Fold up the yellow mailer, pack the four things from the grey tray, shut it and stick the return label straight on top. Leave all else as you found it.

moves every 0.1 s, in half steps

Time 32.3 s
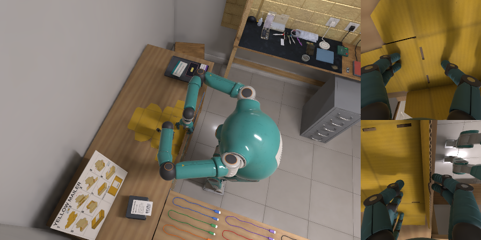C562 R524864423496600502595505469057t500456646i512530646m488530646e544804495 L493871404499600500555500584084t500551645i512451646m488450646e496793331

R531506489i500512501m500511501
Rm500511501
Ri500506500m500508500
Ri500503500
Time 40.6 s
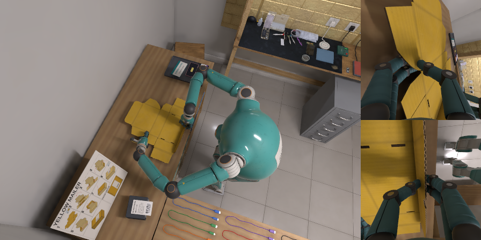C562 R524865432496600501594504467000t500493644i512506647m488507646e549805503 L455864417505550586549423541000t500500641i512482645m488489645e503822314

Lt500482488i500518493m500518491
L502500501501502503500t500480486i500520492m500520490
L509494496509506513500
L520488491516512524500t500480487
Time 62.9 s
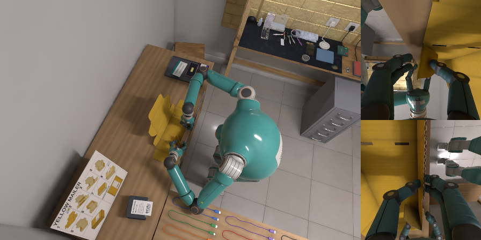C562 R527865430505600498595495469000t500493644i512507645m488506646e549807502 L514864401528556578406500533035t500527646i512475647m488475646e538860299

hold
Le493490493
R498510503 Lt500499499e483466475
Le474444462
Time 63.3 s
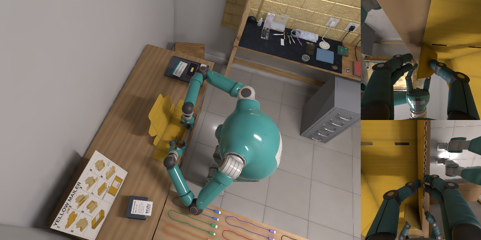C562 R527865431505600498595495469000t500493644i512507645m488506646e549807502 L514864401528556578406500534035t500527646i512475647m488475646e536857296

Le472436461
Le472436466
Le473436471
Lt500498500e473436476
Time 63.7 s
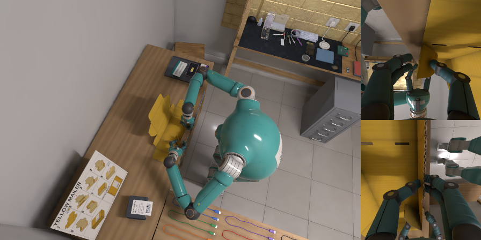C562 R526865431505600498595494469000t500493644i512507645m488506646e549807502 L514864401528556578406500534035t500527645i512475647m488475646e530843289

Le477444483
hold
hold
hold
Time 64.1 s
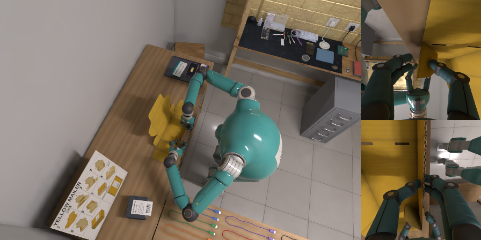C562 R526865431505600498595495469000t500493644i512507645m488506646e549807502 L514864401528556578406500533034t500526645i512475647m488475646e527836287

hold
L502502501t500499500i500505500m500504500
L503502502t500500501
L502500504t500501500i500505500m500504500
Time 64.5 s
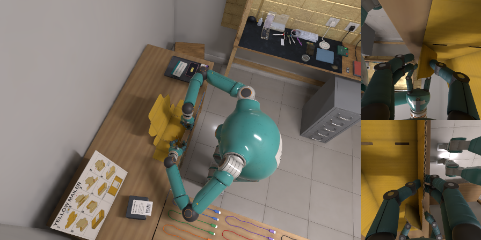C562 R527865431505600498595495469000t500493644i512507645m488506646e549807502 L514864401528556578406500533031t500527646i512479647m488478646e527836287

L502500504t500500499i500505500m500504500
L504500505t500500499i500505500m500504500
L504500505i500505500m500504500
L502500504t500501500i500505500m500504500
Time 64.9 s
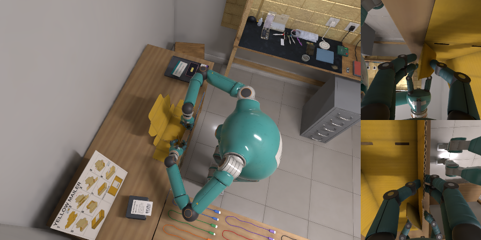C562 R527865431505600498595494469000t500493644i512507645m488506646e549807502 L515864402528556578406500534028t500527645i512484647m488482646e527836287

Li500505500m500504500
Li500505500m500504500
Li500505500m500504500
Lt500501500i500505500m500504500
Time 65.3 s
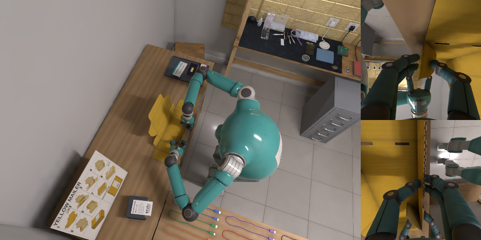C562 R527865431505600498595495469000t500493644i512507645m488506646e549807502 L515864402528556578406500534023t500528645i512490647m488487646e527836287

Li500505500m500504501
Li500505499m500504500
Li500504500m500505500
Li500501500m500506500
Lt500495499i500504498m500504498
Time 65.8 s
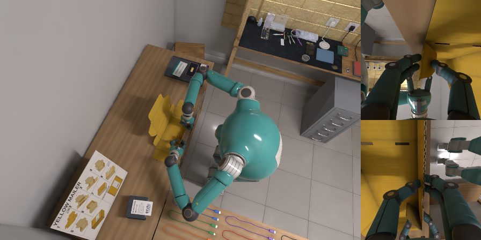C562 R526865431505600498595495469000t500493644i512507645m488506646e549807502 L515864402528556578406500534020t500529645i512494647m488491647e527836287

Lt500482495i500513493m500512494
Lt500471489i500521488m500520489
Lt500472488i500523487m500522487
L497500501t500479491i500521489m500522488
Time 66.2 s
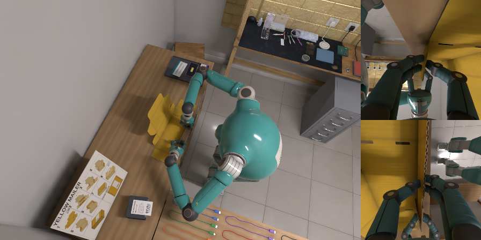C562 R526865431505600498595495469000t500493644i512508645m488506646e549807502 L515865402528556578406500534000t500516642i512501644m488497644e527836287

Li500521489m500522488
Lt500479490i500521488m500522488
R503510502 L500500500500498500500
R509510501501492498500 L511500497500492500500
R513510501501486498500 L524500496500486500500t500480491i500519489m500520489
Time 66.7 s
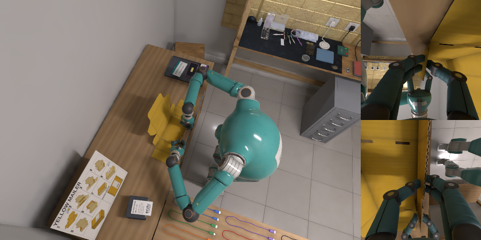C562 R527865431505600499596495472000t500493644i512508646m488506646e549807502 L517865402525556579405500530000t500517643i512502644m488498645e528836286

R513510501501486498500t500527484i500475487 L524500496500488500500t500479490m500521488e514484478
R509510501 L515498498500494500500t500478489i500519488m500522487
hold
R503510502
hold
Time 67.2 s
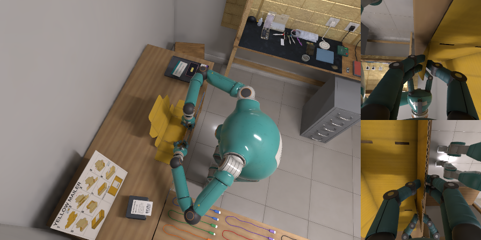C562 R528865431505600499597495476000t500493644i512508646m488506646e549807502 L520865401522556580403500526000t500517643i512502645m488498645e530834283

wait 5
L499498502t500488496i500510495m500512494
Lt500501500i500501500m500501500
Lt500501500i500499500m500499500
Lt500502500i500497500m500497500
Lt500503500i500496499m500497499
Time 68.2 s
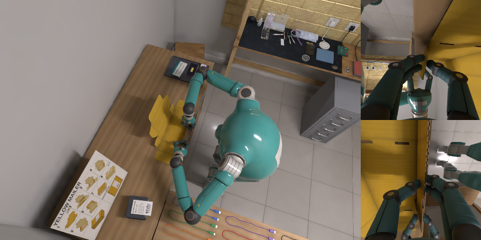C562 R528865431505600499597495476000t500493644i512508646m488506646e549807502 L519864401522556580403500526005t500520643i512500645m488496646e530834283

Lt500509501i500487500m500488500
Lt500515502i500475501m500478500
Lt500517502i500479502
Lt500514501m500489501
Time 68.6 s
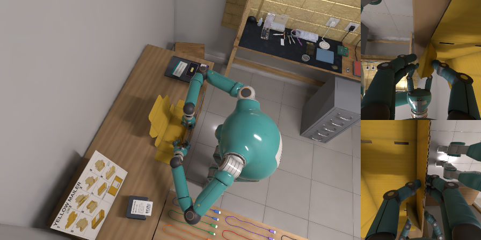C562 R528865431505600499597495476000t500493644i512508646m488506646e549807502 L519864402522556580403500526038t500534645i512480646m488478646e530834283

Rt500526484i500475485 Lt500509500
Lt500505500
Lt500502500m500501500
Lt500499500
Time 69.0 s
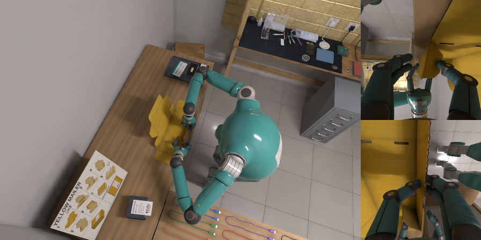C562 R528865431505600499597495476000t500493644i512508646m488506646e549807502 L520864402522556580403500526051t500543645i512475647m488474647e530834283

Lt500497500
Lt500496500
Lt500495500
Lt500495500
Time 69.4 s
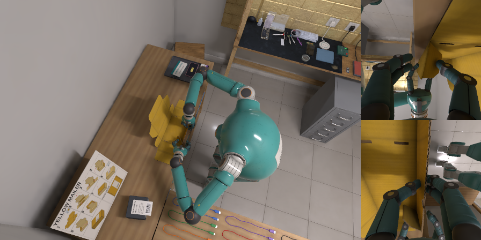C562 R528865431505600499597495476000t500493644i512508646m488506646e549807502 L519864402522556580403500526048t500540645i512475647m488475647e530834283

Lt500495500
Lt500496500
Lt500496500
hold
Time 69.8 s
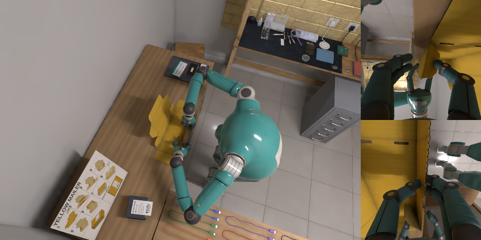C562 R528865431505600499597495476000t500493644i512508646m488506646e549807502 L519864402522556580403500526044t500536646i512475647m488475647e530834283

hold
Lt500498500
hold
hold
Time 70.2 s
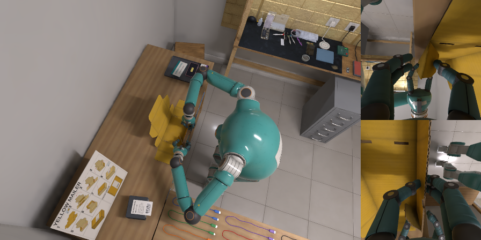C562 R528865431505600499597495476000t500493644i512508646m488506646e549807502 L519864402522556580403500526042t500535646i512475647m488475647e530834283

hold
Lt500499500
hold
hold
Lt500500499
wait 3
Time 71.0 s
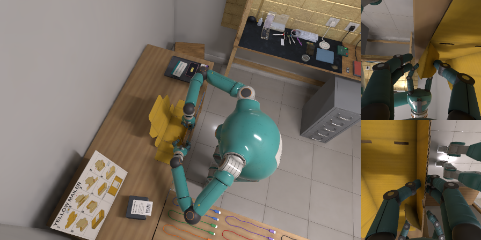C562 R528865431505600499597495476000t500493644i512508646m488506646e549807502 L520864402522556580403500526043t500535645i512475647m488475647e530834283

hold
Lt500500501
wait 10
Lt500500499
hold
hold
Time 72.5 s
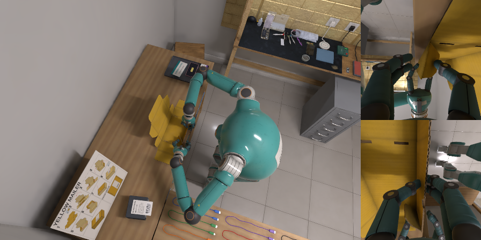C562 R528865431505600499597495476000t500493644i512508646m488506646e549807502 L520864402522556580403500526044t500536645i512475647m488475647e530834283

hold
hold
Rt500526485i500474485 L487500487500502500500
L467500463500506500500
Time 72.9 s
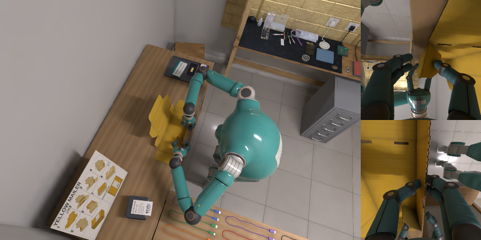C562 R528865431505600499597495476000t500493644i512508646m488506646e549807502 L518864399523556580404500527044t500536645i512475647m488475647e530833283

L451498443500508500500t500500501
L441498440500506500500t500498501
L431498440t500496500
L420498443501498498500t500494500
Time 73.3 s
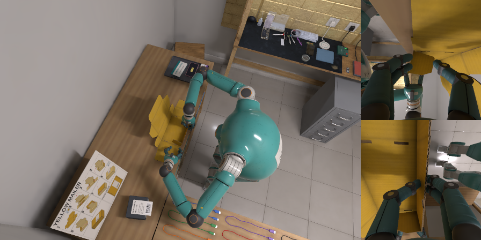C562 R528865431505600499597495476000t500493644i512508646m488506646e549807502 L504863387525556579405500530041t500533645i512475647m488475647e533830279

L410498456498494499500t500494500e489494507
L404500476498492499500t500494500e473500521
L400502499500492500500e460512538
L400508517500492500500e452520555
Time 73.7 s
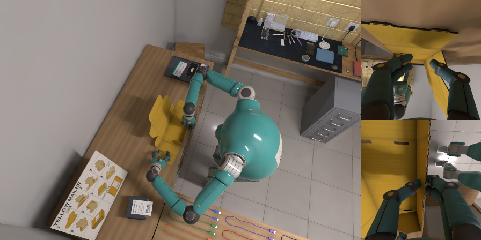C562 R528865431505600499597495476000t500493644i512508646m488506646e549807502 L486863382522555580403501526035t500527646i512475647m488475647e528831284

L398506531499492502500e445518565
L398508535497490501500e444514571
L401508537498490499500e446510575
L401506537499490502500e449502579
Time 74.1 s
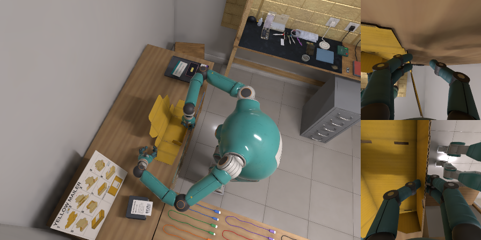C562 R528865431505600499597495476000t500493644i512508646m488506646e549807502 L462865391517556581402501520034t500527645i512475647m488475647e516835299

L434508546499492502500e463502564
L490510562499492502500e487510532
L542510550499490502500e514514485
L575506512500490500500e539508442
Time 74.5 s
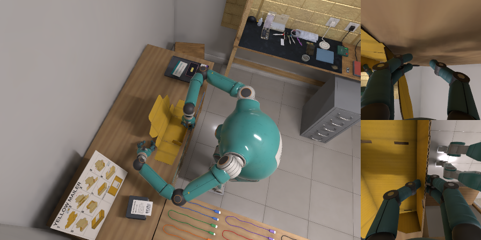C562 R528865431505600499597495476000t500493644i512508646m488506646e549807502 L462866401511556582401500514034t500527645i512475647m488476647e512836307

L584502486
L575500490m500499500
L558498505
L545496523m500498500
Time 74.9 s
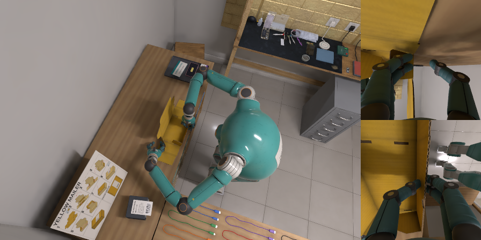C562 R528865431505600499597495476000t500493644i512508646m488506646e549807502 L477866400510556582401500512034t500527645i512475647m488476646e520836295

L534494536
L524492548
L518492554502500501500m500497501
L514494549m500496501e482500524
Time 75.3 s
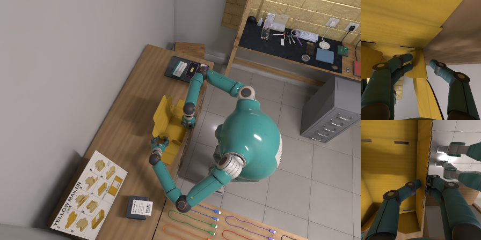C562 R528865431505600499597495476000t500493644i512508646m488506646e549807502 L482865408510556582401500512034t500527645i512475647m488476646e518837298

L509496534m500497501
hold
Ri500473484
hold
Lt500499500
Lm500501500
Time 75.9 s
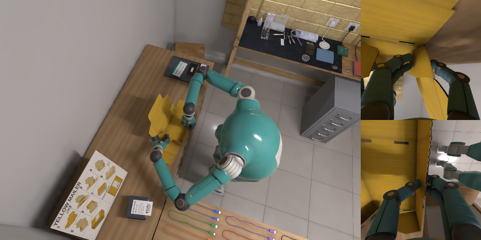C562 R528865431505600499597495476000t500493644i512508646m488506646e549807502 L483864412510556583401500512035t500526646i512475647m488473647e517837301

hold
L500504500
Lm500502500
hold
Lm500502500
hold
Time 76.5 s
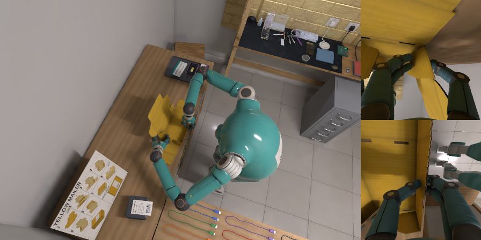C562 R528865431505600499597495476000t500493644i512508646m488506646e549807502 L483865412510556582401500512035t500526646i512475647m488474647e517837300

Li500504500
Li500505500
L501500503i500505500
L502500504i500505500m500501500
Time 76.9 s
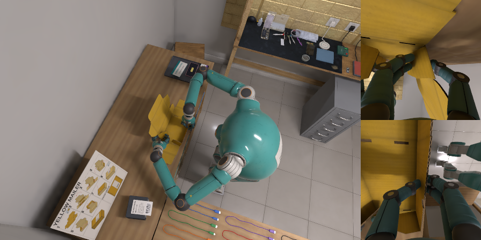C562 R528865431505600499597495476000t500493644i512508646m488506646e549807502 L483865412510556582401500512032t500526646i512480647m488475647e517837301

L503500507i500505500
L503500507i500505500
L504500505i500505500
Li500505500
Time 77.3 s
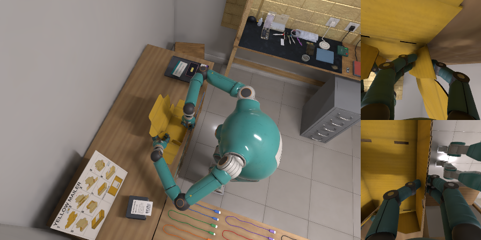C562 R528865431505600499597495476000t500493644i512508646m488506646e549807502 L484865413510556582401500512030t500527646i512485647m488475647e516837301

L501502503t500493498i500504498m500505498
Lt500481493i500512494m500515495
Lt500470487i500520490m500523492
Lt500472486i500521490m500521492
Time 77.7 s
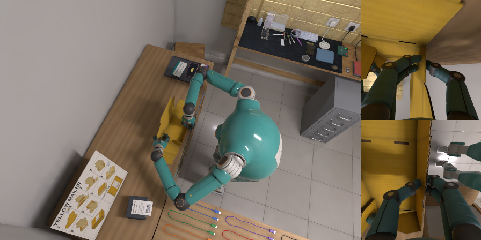C562 R528865431505600499597495476000t500493644i512508646m488506646e549807502 L484865414510556582401500512002t500511640i512494643m488489642e516838301

L500500500t500482492i500517493m500515495
Lt500489496i500513495m500510497
Lt500486494i500515494m500512496
Lt500486494
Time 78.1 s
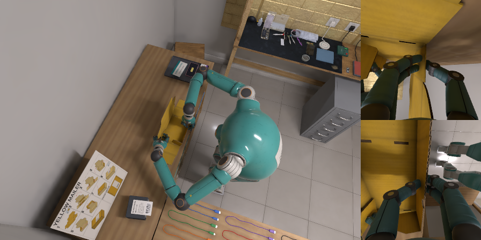C562 R528865431505600499597495476000t500493644i512508646m488506646e549807502 L484865413510556582401500512002t500512642i512495644m488491643e516838301

Lt500487495i500513495m500510496
Lt500484493i500515493m500512495
Lt500481490i500517491m500514493
Lt500478488i500520489m500516491
Lm500517491
Lt500477488i500521489m500518491
hold
Lt500483491i500516492m500514493
Lt500494498i500505498m500505498
Lt500501500i500499500m500499500
